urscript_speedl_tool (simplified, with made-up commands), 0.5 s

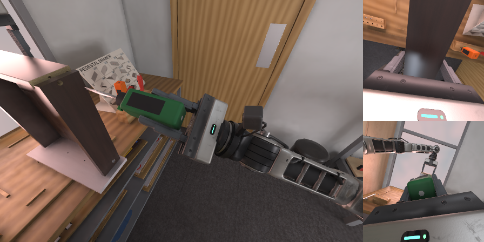R -50 142 196, -92 -36 18, 35 -50 79, 42. L -432 120 354, -3 100 2, 37 0 93, 87. Base. Camera 541, 0 66 75, 100 0 0

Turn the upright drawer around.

right: speedl(in_tool([0.000, 0.000, 0.000, 0.00, 0.00, 0.00]), a=5)
right: rq_move(181)
left: speedl(in_tool([0.001, 0.000, 0.033, 0.00, 0.00, 0.00]), a=5)
left: rq_move(103)
set_base([0.000, 0.000, 0.000])
